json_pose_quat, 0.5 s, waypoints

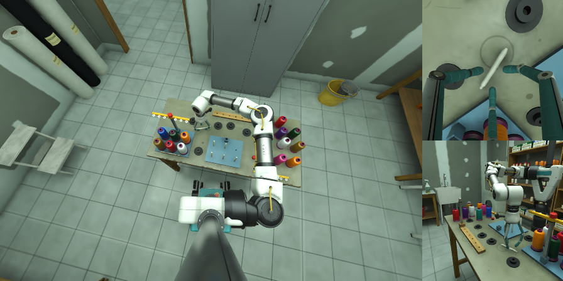R 564 87 30, 1 1 -100, -98 -18 -1, 44, tips 0 -27 200, 26 14 200, -25 14 199. Base. Camera 74 -1 1037, 36 1 -93, 3 -100 0
{"arm": {"position": [0.564, 0.087, 0.030], "rotation": [0.008, -0.769, 0.639, 0.001], "gripper": 0.044, "thumb": [0.000, -0.027, 0.200], "index": [0.026, 0.014, 0.200], "middle": [-0.025, 0.014, 0.199]}, "base": [0.000, 0.000, 0.000]}

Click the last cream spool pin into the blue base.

{"arm": {"position": [0.566, 0.085, 0.048], "rotation": [0.105, -0.863, 0.495, -0.012], "gripper": 0.028, "thumb": [0.000, -0.018, 0.198], "index": [0.015, 0.009, 0.198], "middle": [-0.016, 0.009, 0.198]}}
